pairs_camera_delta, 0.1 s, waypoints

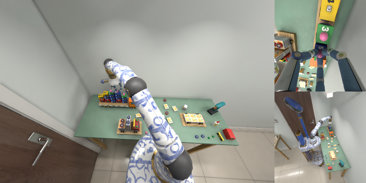R -173 -3 790, 5 71 70, 39 -66 64, 12, tips 0 -14 145, 12 6 145, -12 7 145. Base. Camera 800, 0 -66 -75

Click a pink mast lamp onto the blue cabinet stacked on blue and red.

position x=+1 y=+2 z=+2 rotation rx=-0.1 ry=-0.3 rz=-0.4 grip=-12 thumb thumb_x=+0 thumb_y=+13 thumb_z=-7 index index_x=-15 index_y=-9 index_z=-9 middle middle_x=+15 middle_y=-9 middle_z=-9 | base forward=+0 left=-1 turn_left=+0.0
